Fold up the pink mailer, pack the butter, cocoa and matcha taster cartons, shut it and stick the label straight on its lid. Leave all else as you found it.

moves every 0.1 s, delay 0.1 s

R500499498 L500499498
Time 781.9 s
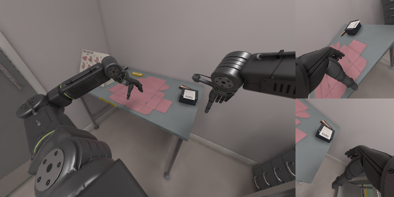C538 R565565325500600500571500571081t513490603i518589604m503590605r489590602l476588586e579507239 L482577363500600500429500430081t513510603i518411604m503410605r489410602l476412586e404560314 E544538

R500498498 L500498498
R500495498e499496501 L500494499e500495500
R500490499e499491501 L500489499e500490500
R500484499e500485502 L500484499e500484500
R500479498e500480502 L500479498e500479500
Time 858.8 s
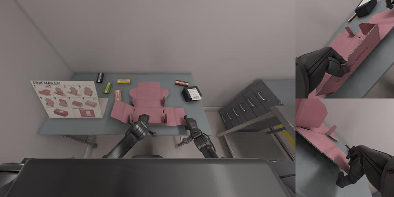C556 R568671314497591542495458590029t513511591i513567591m505537562r492534556l482533550e582611208 L497660308499600505478505403000t513469604i517458605m506459603r491463601l476460592e435623232 E500556

R493484500 L499527496505500500500
R489479499 L499524496505500500500
R484470500 L499516497i499516492m502503498
R479463501e506495497
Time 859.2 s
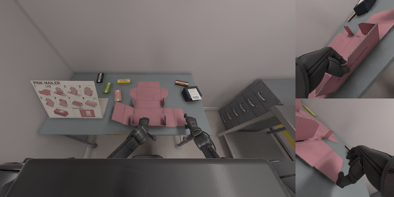C556 R565666315497591542495458590029t513511591i513567591m505537562r492534556l482533550e583610207 L497668307499599511478511403000t513469604i517458605m502460603r490463600l476460592e435623230 E500556

R474461501 L499504499t503474487m501504498r500502499
R469461502
R465465503500500500500
R461468504
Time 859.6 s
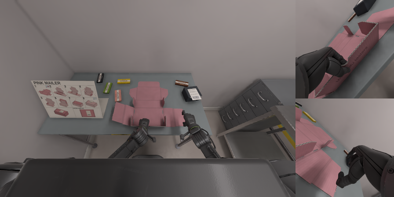C556 R558655316498591542495458590029t513511591i513567591m505537562r492534556l482533550e584610207 L497669308499599513478512403000t513469604i518458605m503460603r490463600l476460592e435623230 E500556

R458473504
R455477504
R453483504
R452488504
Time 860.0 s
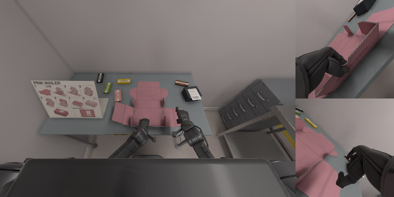C556 R545645317498591542495458590029t513511591i513567591m505537562r492534556l482533550e577614209 L497669307499599513478512403000t513469604i518458605m503460603r490463600l476460592e435623230 E500556

R454494504e464513508
R458498503e472510510
R468500503e481507508
R481501502
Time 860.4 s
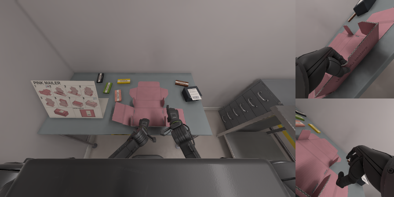C556 R530642318498591542495458590029t513511591i513567591m505537562r492534556l482533550e565618211 L497669307499599513478512403000t513469604i518458605m503460603r490463600l476460592e435623230 E500556

R504499499
R523497495
R532496492
R530496490
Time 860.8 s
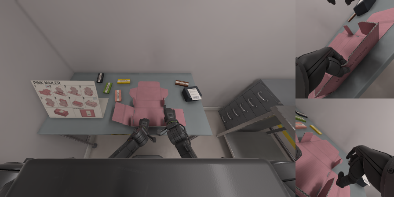C556 R530642317498591542495458590029t513511591i513567591m505537562r492534556l482533550e568617211 L497669307499599513478512403000t513469604i518458605m503460603r490463600l476460592e435623230 E500556

R526496489
R523496488
R522494481
R519492475
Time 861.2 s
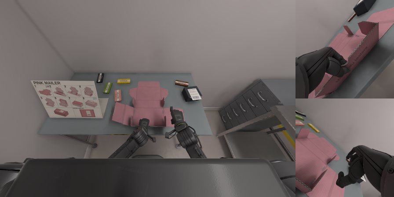C556 R537641314497591542495458590029t513511591i513567591m505537562r492534556l482533550e574614207 L497669307499599513478512403000t513469604i518458605m503460603r490463600l476460592e435623230 E500556

R513493479
R506496488
hold
hold
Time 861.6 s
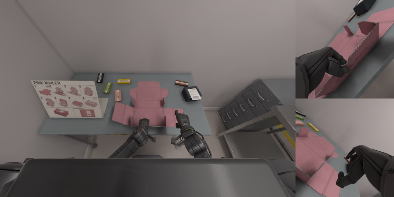C556 R542638307497590542495457590029t513511591i513567591m505537562r492534556l482533550e578609200 L497669308499599513478512403000t513469604i518458605m503460603r490463600l476460592e435623230 E500556

hold
hold
hold
R500501501
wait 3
R509505503500499500500 L499498501499500500500
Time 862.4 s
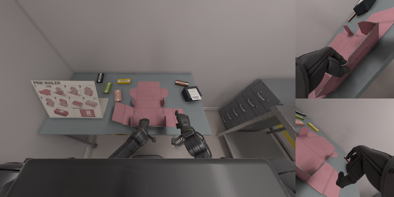C556 R542638307497591542495458590029t513511591i513567591m505537562r492534556l482533550e578609200 L497669307499599513478512403000t513469604i518458605m503461603r490463600l476460592e435623230 E500556

R520511505500498500500 L499492502497500500500
R534520508500497500500 L499484503496500500500t501474487r501502500
R543526509500496500500 L500477503495500500500
R545533507 L500475502495500499500
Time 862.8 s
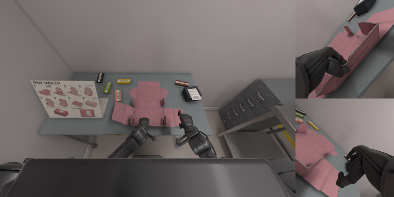C556 R550643308496591542493458590029t513511591i513567591m505537562r492534556l482533550e583607200 L497666307499600510478509403000t513469604i518458605m502460603r490463601l476460592e435623230 E500556

R542538505500497500500 L500477502496500499500
R533541503 L499480501496500499500
R524540501 L499484501
R516536500
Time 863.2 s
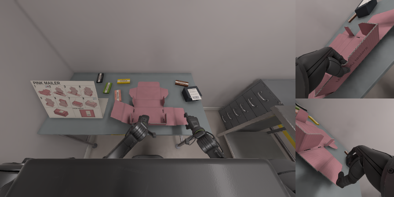C556 R563656310495591542490458590029t513511591i513567591m505537562r492534556l482533550e591604203 L496659308500600505478505403000t513469604i518458605m502460603r490463601l476460592e435623232 E500556

R511530499 L499495500499500500500
R506519499 Lm502505497r501503498
hold
hold
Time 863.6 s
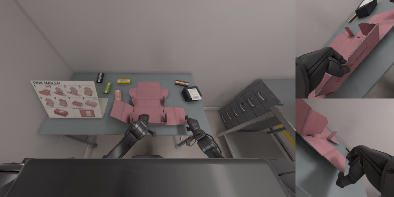C556 R567665310495591542490458590029t513511591i513567591m505537562r492534556l482533550e589606204 L497657308500600504478503403000t513469604i518458605m504460603r490463601l476460592e436623233 E500556

hold
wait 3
R499499498
hold
hold
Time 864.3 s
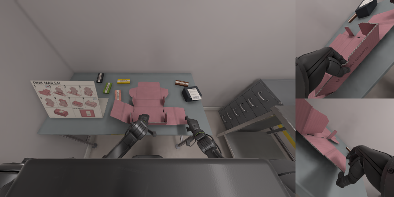C556 R567665310495591542490458590029t513511591i513567591m505537562r492534556l482533550e588606204 L497657308500600504478503403000t513469604i518458605m505460603r490463601l476460592e436623233 E500556

hold
hold
R500506503
R500513507
R500516510
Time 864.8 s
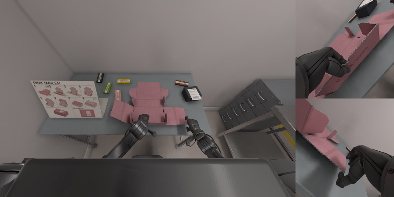C556 R567667310495591542490458590029t513511591i513567591m505537562r492534556l482533550e588607205 L497657308500600504478504403000t513469604i518458605m505460603r490463601l476460592e436623233 E500556

R500514513
R500510517 Lt502474488
R500506521 L499501499
R500502518 L499507499501500500500
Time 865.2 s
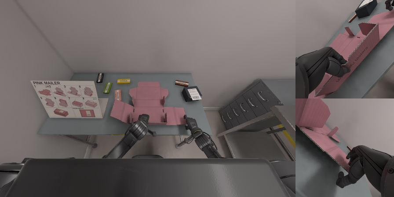C556 R567671316495591542490458590029t513511591i513567591m505537562r492534556l482533550e587610211 L497657308500600504478504403000t513469604i518458605m505460603r490463601l476460592e436623233 E500556

R500498513 L499515498503500500500
R499494506 L500522497505500501500e495499495
R497490502 L500526496505500501500e496499494
R493484500t500501500 L499527496505500501500
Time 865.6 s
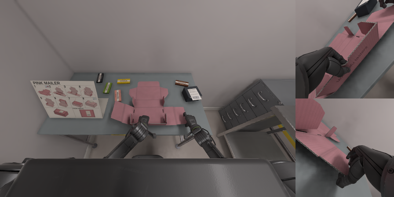C556 R567670319495591542490458590029t513510591i513567591m505537562r492534556l482533550e588610214 L497662308499600507478507403000t513469604i518458605m505460603r490463601l476460592e435623232 E500556

R489479499 L499524496505500501500
R483470499e508494497 L499517497
R478463499
R473460499
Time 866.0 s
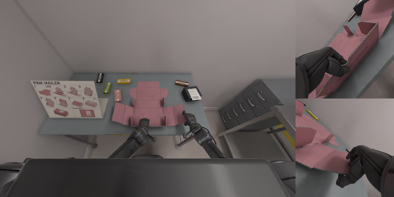C556 R563663319495591542490458590029t513511591i513567591m505537562r492534556l482533550e589609213 L497669307498599512478512403000t514469604i518458605m505460603r491464600l476460592e435623230 E500556

R469461500
R464465500
R461468501t500500499
R457472501
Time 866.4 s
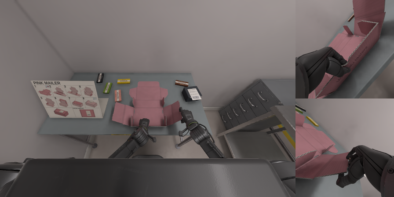C556 R553651319495591542490458590028t513511591i513567591m505537562r492534556l482533550e590609213 L497669307498599513478512403000t514469604i518458605m505460603r491464600l476460592e435623230 E500556

R455477501 Lt503473487i498515493m499506497
R452483501
R451488501
R453493501e465516507
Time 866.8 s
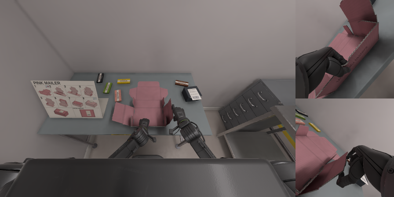C556 R536643320495591542490458590028t513511590i513567591m505537562r492534556l482533550e578616215 L497669307498599513478512403000t514469604i519458606m504460603r491464600l476460592e435623230 E500556

R457497501e467513507
R468500500t500499500
R480500500
R503499499
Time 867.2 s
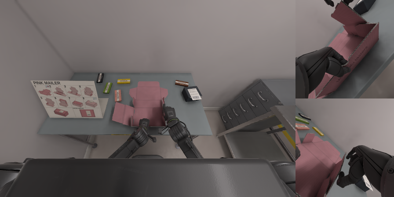C556 R525642320495591542490458590029t512511590i513567591m505537562r492534556l482533550e569619217 L497669307498599513478512403000t514469604i519458606m504460603r491464600l476460592e435623230 E500556

R523497497t501499500
R532496494
R530496492
R526497490t501500500
